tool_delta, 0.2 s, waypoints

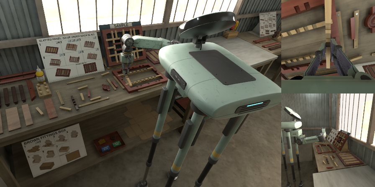R -25 776 1189, 0 100 -1, -95 0 -30, 13. Base. Camera 861, 7 63 77, 99 -11 0

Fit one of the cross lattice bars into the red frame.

R477485506500499482487 B500500500
